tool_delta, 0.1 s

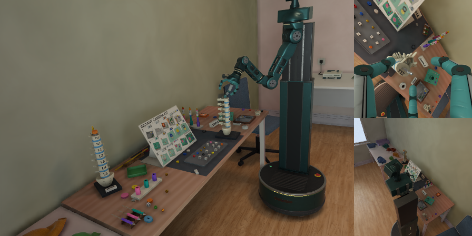R 291 506 1850, -48 83 29, 24 -19 95, 88, tips 0 -52 152, 46 27 152, -45 26 152. Base. Camera 841, -4 33 94, 99 12 0

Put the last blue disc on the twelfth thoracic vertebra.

R501494473500497500481t500511496i490494497m510494495 B500500500
